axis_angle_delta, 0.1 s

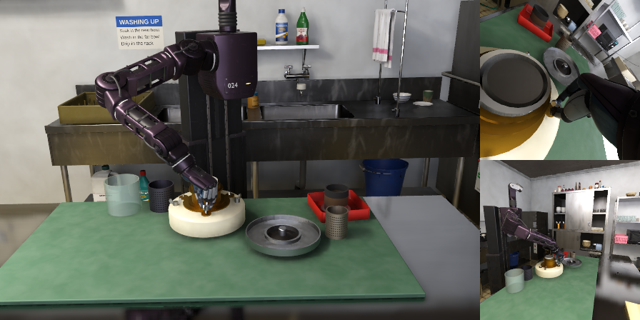R 442 -308 100, 0 0 -100, 74 68 0, 2, tips 13 28 105, 13 49 106, 5 38 53, -9 36 47, -19 35 43. Base. Camera 1441 -785 601, -82 48 -32, 51 86 -2

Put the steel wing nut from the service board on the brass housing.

position: 0.0 0.0 -0.4; gripper: 0.0; thumb: 0.1 1.3 -0.4; index: 0.2 -1.2 -0.5; middle: 0.0 0.0 0.0; ring: 0.0 0.0 0.0; little: 0.0 0.0 0.0
base: 0.0 0.0 0.0
